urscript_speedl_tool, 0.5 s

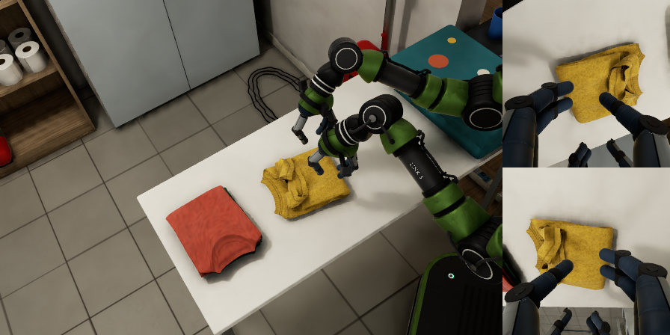R 44 1014 816, -8 99 -12, 88 12 46, 33, tips 0 -25 146, 12 25 147, -12 24 146. L 79 1014 703, -13 99 6, -99 -13 -2, 32, tips 0 25 145, 12 -24 146, -12 -24 146. Base. Camera 1136, -9 81 58, 99 12 0

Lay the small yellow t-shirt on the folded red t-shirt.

speedl(in_tool([-0.008, 0.055, 0.009, 0.10, 0.00, -0.02]), a=5) # right
rq_move(189) # right
set_thumb([0.000, 0.000, 0.000]) # right
set_index([0.000, 0.000, 0.000]) # right
set_middle([0.000, 0.000, 0.000]) # right
speedl(in_tool([-0.015, -0.057, 0.009, -0.11, 0.01, -0.13]), a=5) # left
rq_move(190) # left
set_thumb([0.000, 0.000, 0.000]) # left
set_index([0.000, 0.000, 0.000]) # left
set_middle([0.000, 0.000, 0.000]) # left
set_base([0.000, 0.000, 0.000])
